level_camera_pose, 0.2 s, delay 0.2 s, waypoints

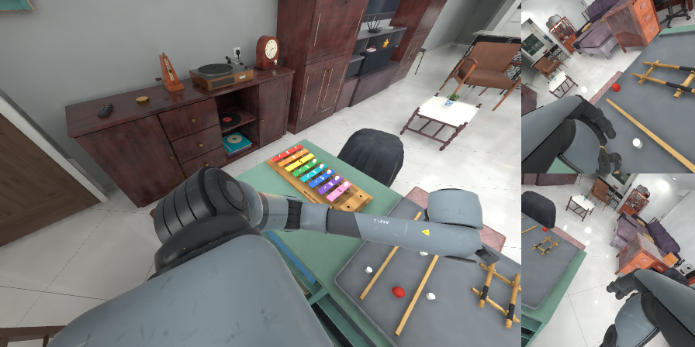R 488 211 -389, 0 100 0, 88 0 47, 96, tips 17 -13 122, 29 106 123, 6 107 125, -18 107 121. L 490 499 220, -1 100 -1, -92 -1 -40, 20, tips 17 -28 123, 25 -65 124, 6 -65 124, -13 -40 67. Base. Head 62 46. Camera 576, 0 72 70, 100 0 0
R622553153500600500588500547096t500500500i500500500m500500500r500500500 L623625305499600499408499460020t500500500i500500500m500500500r500500500 B500500500 E500500

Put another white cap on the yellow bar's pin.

L626630301499600499408499460020m500501500r500499499
